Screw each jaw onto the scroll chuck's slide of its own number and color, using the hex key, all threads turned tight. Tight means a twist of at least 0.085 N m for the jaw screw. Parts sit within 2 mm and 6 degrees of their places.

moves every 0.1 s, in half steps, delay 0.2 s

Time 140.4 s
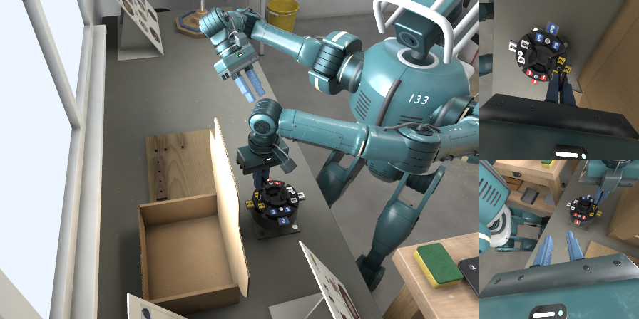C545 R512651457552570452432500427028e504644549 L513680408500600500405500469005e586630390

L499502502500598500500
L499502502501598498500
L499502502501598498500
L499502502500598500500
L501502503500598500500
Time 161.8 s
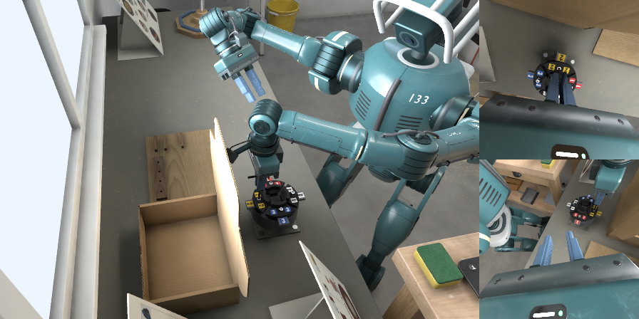C545 R512651457552570452432500427028e504644549 L513681408500600500477500597005e586633389

L501494498500430500500e503486504
L500498500500414500500
L500498500500408500500
L500500500500404500500
L500500500499404502500
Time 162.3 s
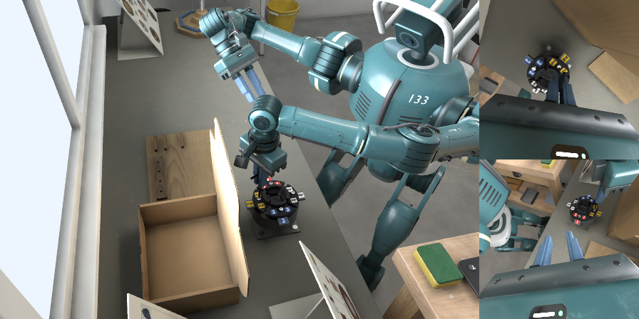C545 R512651457552570452432500427028e504644549 L513678408500600500428500570005e586631391

L500500500499406502500
L501500498499406502500
L501500498502404501500
L500500500502404501500
L500500500500404500500
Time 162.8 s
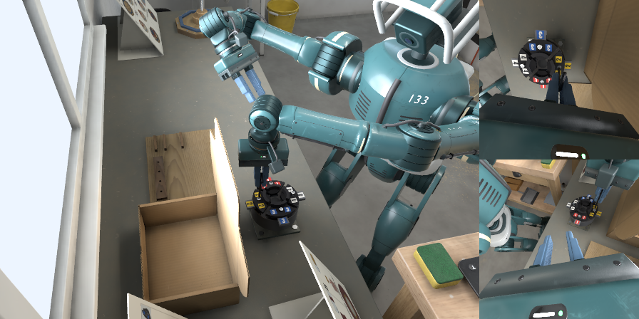C545 R512651457552570452432500427028e504644549 L513678408500600500401500487005e586629391

L500500500500412500500
L500500500500446500500
hold
hold
L500500500500500500500
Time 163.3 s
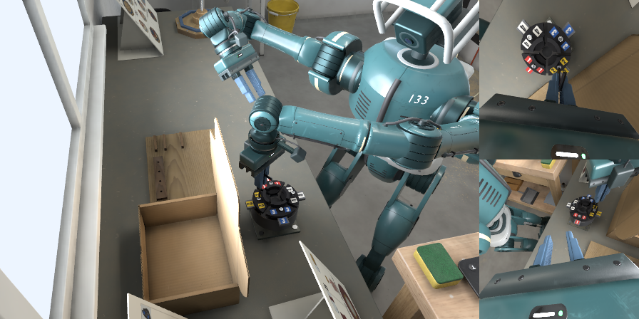C545 R512651457552570452432500427028e504644549 L513678408500600500433500426005e586628391

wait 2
L500506500
L499512502
L500514500
L500510500500506500500
L500506500500534500500
L500504500500566500500
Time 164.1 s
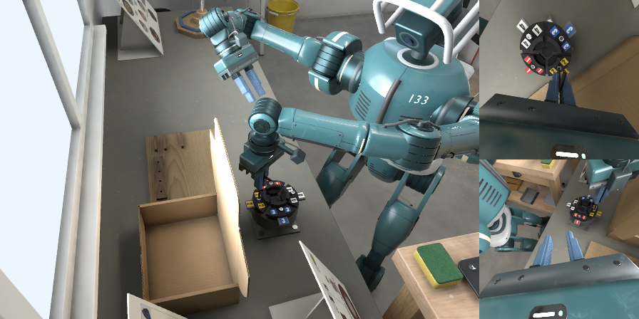C545 R511651457552570452432500427028e504644549 L513680408500600500433500426005e586629391

L500502500500586500500
L500502500500594500500
L499502502501598498500
L499502502501596498500
L499502502500596500500
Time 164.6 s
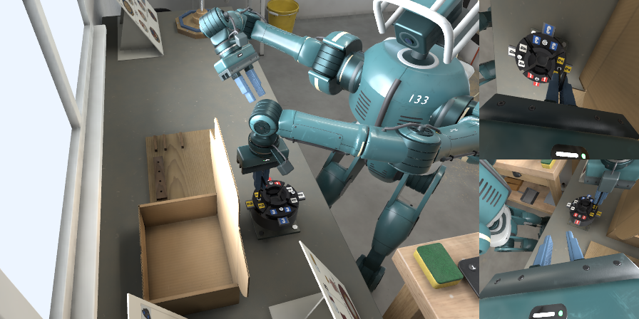C545 R512651457552570452432500427028e504644549 L513681408499600500402499479005e586631390

L499502502500598500500
L499502502500598500500
L499502502501598498500
L499502502501598498500
L501502503502592501500
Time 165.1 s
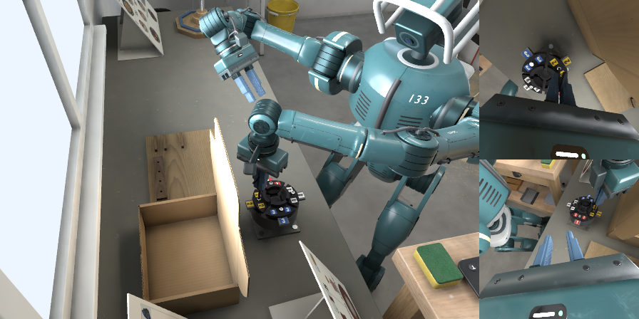C545 R512651457552570452432500427028e504644549 L513681408500600500418500558005e586632390

L501502503502556501500
hold
L499502502501502498500
hold
hold
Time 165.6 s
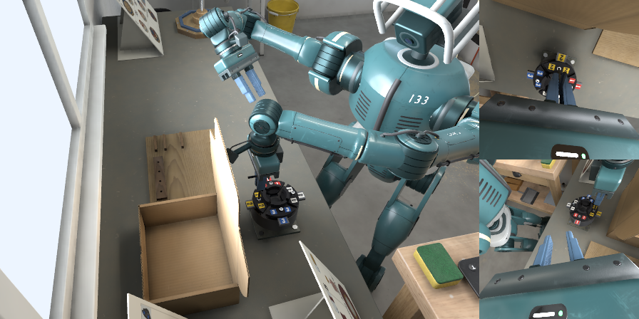C545 R512651457552570452432500427028e504644549 L513681408500600500476500597005e586633390

L501490503502496501500
L501480503502486501500
L499482502500458500500
L499494497500430500500e500486504
L499500497500414500500
